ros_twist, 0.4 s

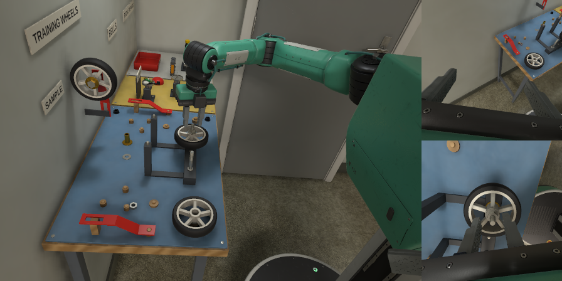R 521 -323 930, 1 0 -100, -96 -29 -1, 34. L 378 316 1208, 71 -39 -59, -59 -79 -18, 110. Base. Camera 552 392 1413, -11 -79 -61, -99 4 13

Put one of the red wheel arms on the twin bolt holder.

right_twist: {linear: {x: 0.090, y: -0.174, z: -0.002}, angular: {x: -0.13, y: -0.39, z: 1.14}}
right_gripper: {position: 0.035}
left_twist: {linear: {x: -0.001, y: 0.001, z: 0.000}, angular: {x: 0.00, y: 0.00, z: 0.00}}
left_gripper: {position: 0.110}
cmd_vel: {linear: {x: 0.000, y: 0.000}, angular: {z: 0.000}}
